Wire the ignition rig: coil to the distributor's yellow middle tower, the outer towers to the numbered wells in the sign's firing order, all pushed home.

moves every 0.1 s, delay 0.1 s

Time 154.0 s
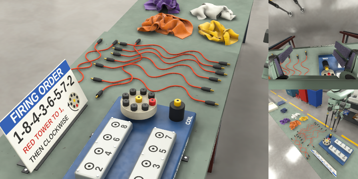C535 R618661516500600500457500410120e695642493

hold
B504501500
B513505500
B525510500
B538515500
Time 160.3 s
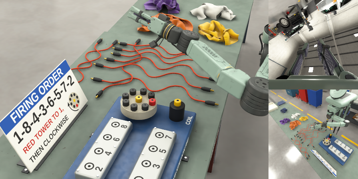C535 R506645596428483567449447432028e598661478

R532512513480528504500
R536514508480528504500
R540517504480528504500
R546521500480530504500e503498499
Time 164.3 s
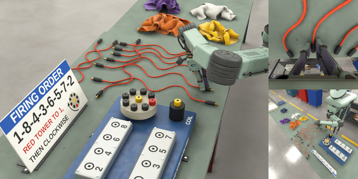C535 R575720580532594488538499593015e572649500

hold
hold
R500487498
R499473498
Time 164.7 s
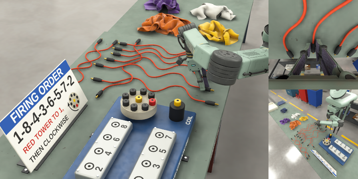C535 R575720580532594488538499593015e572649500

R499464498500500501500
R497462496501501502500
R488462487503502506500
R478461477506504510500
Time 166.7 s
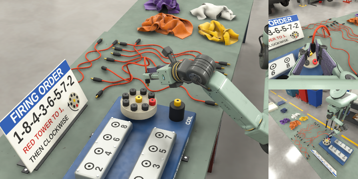C535 R513672520441543569576500565015e617707478

R491525507505500505500
R494522507503500503500
R498513504
hold
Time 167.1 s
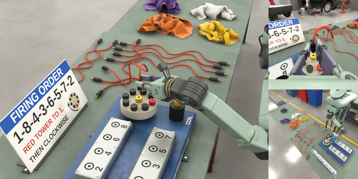C535 R509680523439534571576501565015e617715482

hold
hold
R499504500
R499509500500500499500
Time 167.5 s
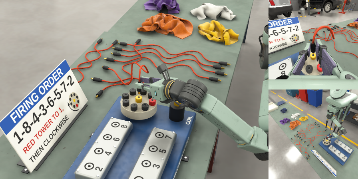C535 R509681523439534571576501565015e618716483

R499510500
R500507500
R500506500
R500506500
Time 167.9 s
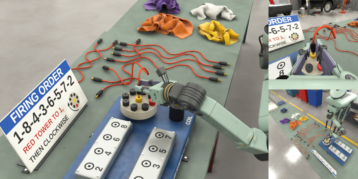C535 R509685523439535571576501565015e618718483

R500505500
hold
hold
R500505500
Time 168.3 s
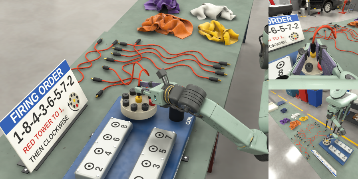C535 R509686523439534572576501565015e619719484

R500506500
R500506500
hold
hold
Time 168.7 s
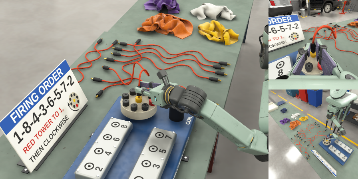C535 R509686523438533572576501565015e619720484

hold
R498511501498500497500
R496516502497500496500
R495519502496500496500
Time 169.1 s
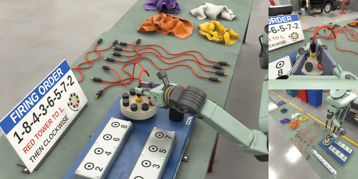C535 R509687523439534571576501565015e619720484

R495523502496500495500
R494524502496500495500
R495522502
hold
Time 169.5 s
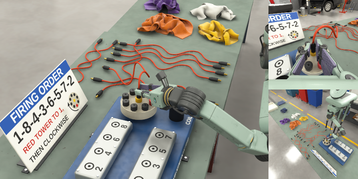C535 R509689523439535571576501565015e619720485

R495520502
R496514501497500496500
R498507501498501498500
R499503500499501499500
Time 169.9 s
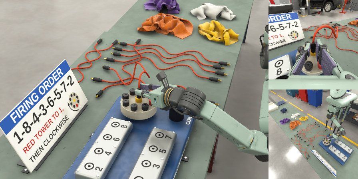C535 R509689523439534571576501565015e619721485

R500499500500500500500
R500498500500500500500
hold
hold
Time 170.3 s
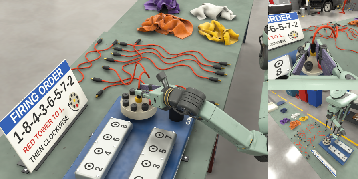C535 R509689523439534572576501565015e619721485

R500498500500500500510
R500498500500500500508
hold
hold
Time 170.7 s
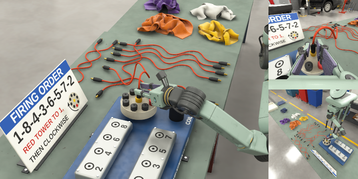C535 R509688523439534572576501565023e619720485

R504498495
R512492486
R518485478500499500505
R519480477500497499500
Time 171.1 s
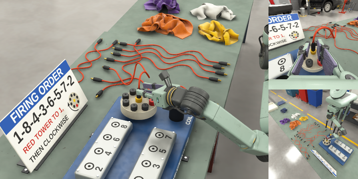C535 R513685518439534571576501565025e622719483

R513472483499492497500
R504464492498485495500
R494459502496479492500
R485459511494474490500
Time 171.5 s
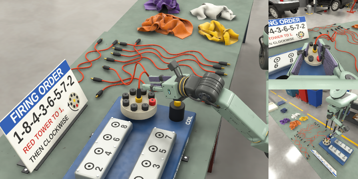C535 R515671514429541557562498579028e625707476

R480465517493472490500
R479475519494473490500
R481483518496475491500
R485490516497478493500
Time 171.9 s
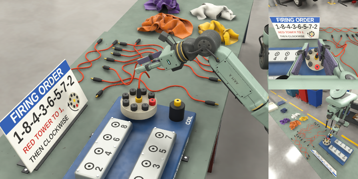C535 R507659521421556523528499596028e618679471

R489495513498482494500
R491497510498486495500
R494499506499491497500
R498500502
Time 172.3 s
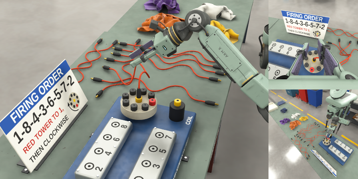C535 R503657525422562505507501600028e611666473

R500500501500499499500
hold
R500500500500500500500
B501498500
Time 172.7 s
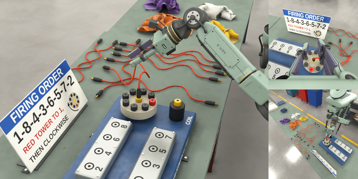C535 R503657526422563504506501600028e610665473

B502493500
B504486500
B506479500
R500500501 B508473501
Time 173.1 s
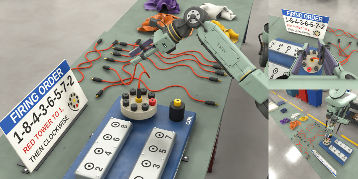C535 R504657530422563505506500600028e611666478

B510467501
B511463501
B512461500
B512458500
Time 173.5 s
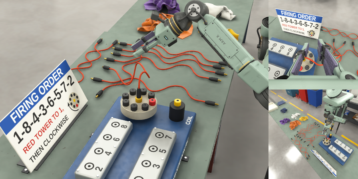C535 R506657545422563505506500600028e613666493

B512458500
B512459501
B512462501
B511465501
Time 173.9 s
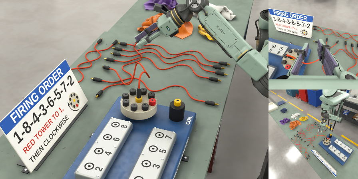C535 R509657561422562504506501600028e616666506

B509470500
B507476500
B505483500
B503490500
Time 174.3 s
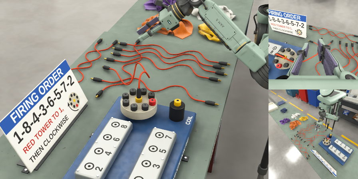C535 R511657574422563504506501600028e618666521

hold
hold
hold
hold
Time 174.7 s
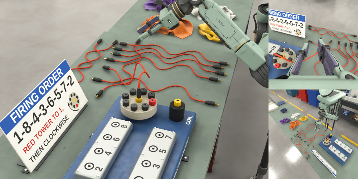C535 R511657574422563504506501600028e618666522

hold
R495504504501494496500
R489509509502487491500
R482514516503480486500
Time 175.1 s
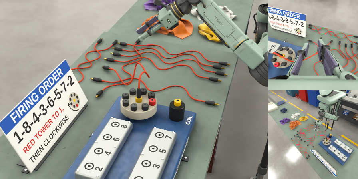C535 R509659576426567499498499600028e614661524

R478518519505475484500
R476520521507471483500
R476521521509470484500
R474521523511469486500
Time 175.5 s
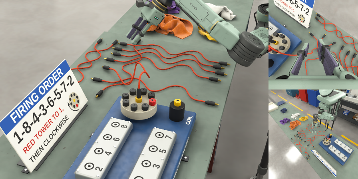C535 R499667584448583482459494591028e593649538

R474522523512468487500
R475522522513469489500e461496542
R476522523513469492500e468495540
R477521522513469494500e473501537
